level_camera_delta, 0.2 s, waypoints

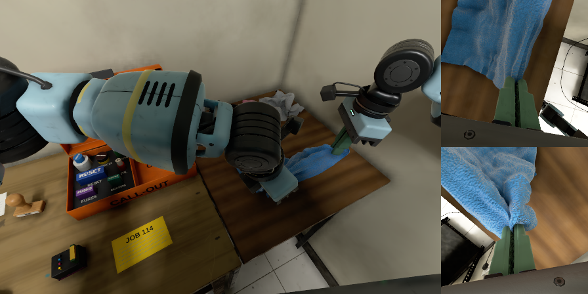R 283 364 315, -8 100 0, 12 1 99, 2. L 112 377 220, 33 92 20, 50 1 -86, 2. Base. Head -6 49. Camera 1308, 0 75 66, 100 0 0

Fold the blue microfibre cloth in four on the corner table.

R490480500500501498501 L490480500500499501501 B500500500 E498500
